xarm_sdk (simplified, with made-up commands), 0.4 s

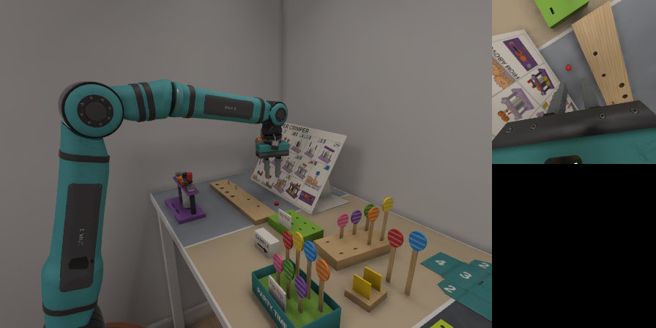R 734 -148 924, 0 0 -100, -83 56 0, 27. Base. Camera -48 -721 1281, 71 63 -31, 66 -75 -4
arm.set_servo_cartesian([734.1, -147.8, 924.1, 179.8, 0.2, -124.1])
arm.set_gripper_position(210)
base.move(0.0, 0.0, 0.0)

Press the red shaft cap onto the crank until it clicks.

arm.set_servo_cartesian([745.2, -158.2, 857.8, 179.7, 0.2, -125.2])
